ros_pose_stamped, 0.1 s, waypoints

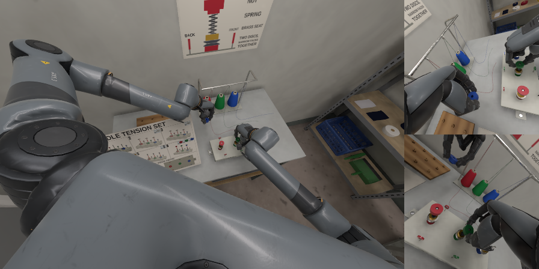R 472 -38 104, -1 -1 -100, 84 55 -2, 6, tips 14 31 123, 25 63 124, 6 45 64, -14 42 56. L 479 147 172, -17 -9 -98, -95 26 14, 17, tips 17 -28 124, 25 -62 125, 6 -62 125, -14 -43 56. Base. Head 22 62. Camera 110 25 741, 44 17 -88, 37 -93 0
right_pose: {position: {x: 0.4720, y: -0.0383, z: 0.1045}, orientation: {x: -0.476, y: -0.879, z: 0.009, w: 0.001}}
right_gripper: {position: 0.0065}
right_thumb: {thumb_x: 0.0138, thumb_y: 0.0307, thumb_z: 0.1228}
right_index: {index_x: 0.0249, index_y: 0.0626, index_z: 0.1244}
right_middle: {middle_x: 0.0056, middle_y: 0.0447, middle_z: 0.0636}
right_ring: {ring_x: -0.0135, ring_y: 0.0425, ring_z: 0.0564}
left_pose: {position: {x: 0.4795, y: 0.1466, z: 0.1721}, orientation: {x: 0.607, y: -0.789, z: -0.016, w: 0.095}}
left_gripper: {position: 0.0174}
left_thumb: {thumb_x: 0.0171, thumb_y: -0.0279, thumb_z: 0.1235}
left_index: {index_x: 0.0248, index_y: -0.0617, index_z: 0.1249}
left_middle: {middle_x: 0.0056, middle_y: -0.0619, middle_z: 0.1250}
left_ring: {ring_x: -0.0136, ring_y: -0.0429, ring_z: 0.0560}
base: {forward: 0.0000, left: 0.0000, turn_left: 0.000}
head: {pan: 0.380, tilt: 1.083}

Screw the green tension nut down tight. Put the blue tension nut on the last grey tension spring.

right_pose: {position: {x: 0.4714, y: -0.0381, z: 0.1044}, orientation: {x: -0.475, y: -0.880, z: 0.009, w: 0.001}}
right_gripper: {position: 0.0000}
right_thumb: {thumb_x: 0.0283, thumb_y: 0.0608, thumb_z: 0.1098}
right_index: {index_x: 0.0222, index_y: 0.0332, index_z: 0.1101}
right_middle: {middle_x: 0.0056, middle_y: 0.0437, middle_z: 0.0648}
right_ring: {ring_x: -0.0134, ring_y: 0.0425, ring_z: 0.0563}
left_pose: {position: {x: 0.4795, y: 0.1456, z: 0.1722}, orientation: {x: 0.607, y: -0.789, z: -0.016, w: 0.094}}
left_gripper: {position: 0.0029}
left_thumb: {thumb_x: 0.0177, thumb_y: -0.0369, thumb_z: 0.1215}
left_index: {index_x: 0.0248, index_y: -0.0573, index_z: 0.1237}
left_middle: {middle_x: 0.0056, middle_y: -0.0568, middle_z: 0.1229}
left_ring: {ring_x: -0.0135, ring_y: -0.0430, ring_z: 0.0559}
base: {forward: 0.0000, left: 0.0000, turn_left: -0.001}
